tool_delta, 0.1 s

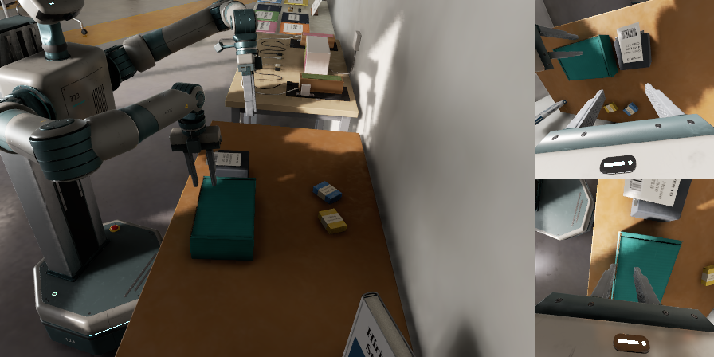R -146 666 885, 13 99 -1, 99 -13 0, 42. L -22 537 1095, 12 93 -34, 5 34 94, 95. Base. Camera 787, 3 59 81, 100 -5 0

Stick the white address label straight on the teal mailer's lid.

R583483490476501499500 L500501500500500500500 B500500500
